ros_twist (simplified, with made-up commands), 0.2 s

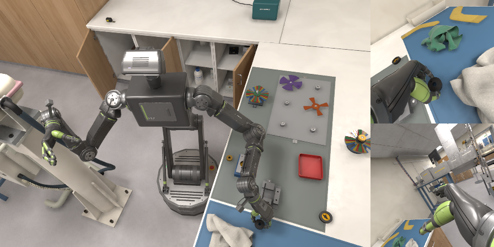R 417 -272 503, 40 89 -22, 89 -32 33, 96, tips 15 -12 123, 21 106 124, 4 106 125, -13 107 122, -28 104 102. L 512 479 28, 24 -11 -96, -42 -91 0, 24, tips 15 -19 124, 16 -71 125, 6 -44 64, -10 -41 57, -22 -41 52. Base. Camera 865 367 1280, -58 -19 -79, -11 98 -15

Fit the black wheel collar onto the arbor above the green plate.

right_twist: {linear: {x: 0.000, y: 0.000, z: 0.000}, angular: {x: 0.00, y: 0.00, z: 0.00}}
right_gripper: {position: 0.096}
right_thumb: {thumb_x: 0.000, thumb_y: 0.000, thumb_z: 0.000}
right_index: {index_x: 0.000, index_y: 0.000, index_z: 0.000}
right_middle: {middle_x: 0.000, middle_y: 0.000, middle_z: 0.000}
right_ring: {ring_x: 0.000, ring_y: 0.000, ring_z: 0.000}
right_little: {little_x: 0.000, little_y: 0.000, little_z: 0.000}
left_twist: {linear: {x: -0.001, y: -0.001, z: 0.163}, angular: {x: 0.00, y: 0.00, z: 0.00}}
left_gripper: {position: 0.009}
left_thumb: {thumb_x: 0.000, thumb_y: 0.000, thumb_z: 0.000}
left_index: {index_x: 0.000, index_y: 0.000, index_z: 0.000}
left_middle: {middle_x: 0.000, middle_y: 0.000, middle_z: 0.000}
left_ring: {ring_x: -0.001, ring_y: -0.006, ring_z: -0.003}
left_little: {little_x: 0.000, little_y: 0.000, little_z: 0.000}
cmd_vel: {linear: {x: 0.000, y: 0.000}, angular: {z: 0.00}}
